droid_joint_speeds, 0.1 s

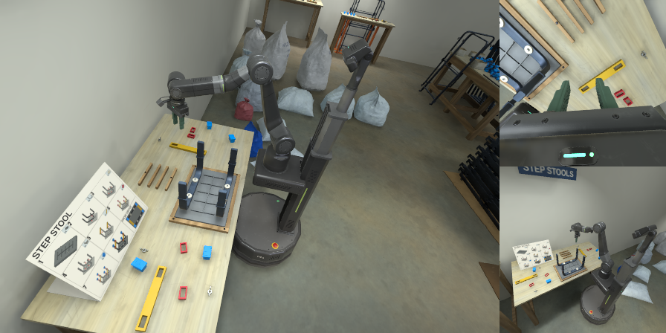R joints -18 35 66 0 79 -36, 600 110 271, -1 0 -100, 81 -58 -1, 42. Torso joints 410. Base. Camera 225 1137 1047, -1 -73 -68, -98 -13 16

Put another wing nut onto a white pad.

[0.37, 0.43, -0.56, 0.02, 0.12, -1.05, 0.62, 0.000, 0.000, 0.000, 0.00]
